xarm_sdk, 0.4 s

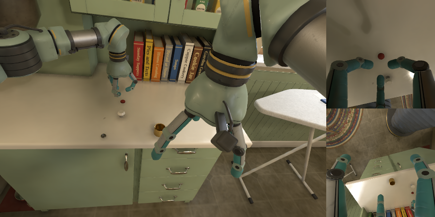R 523 -118 229, 0 0 -100, 0 100 0, 142, tips 0 -82 147, 71 41 147, -71 41 147. L 682 298 56, 4 -3 -100, 87 -49 5, 36, tips 0 26 133, 22 -13 132, -23 -13 133. Camera 303 -169 478, 65 42 -64, 62 -77 13
right.set_servo_cartesian([522.7, -117.9, 229.2, -180.0, -0.1, 180.0])
right.set_gripper_position(850)
right.move_thumb(0.0, -81.8, 146.7)
right.move_index(70.7, 40.8, 146.7)
right.move_middle(-70.7, 40.8, 146.8)
left.set_servo_cartesian([681.9, 298.4, 56.4, 177.1, 0.4, 60.3])
left.set_gripper_position(215)
left.move_thumb(0.0, 25.8, 132.7)
left.move_index(22.3, -13.2, 132.4)
left.move_middle(-22.5, -13.2, 132.6)

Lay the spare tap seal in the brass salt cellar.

right.set_servo_cartesian([522.7, -117.9, 229.1, -180.0, -0.1, 180.0])
left.set_servo_cartesian([686.8, 297.1, 17.5, 177.0, -0.3, 60.3])
left.set_gripper_position(218)
left.move_thumb(0.0, 25.8, 132.8)
left.move_index(22.5, -13.4, 132.6)
left.move_middle(-22.0, -12.7, 132.5)
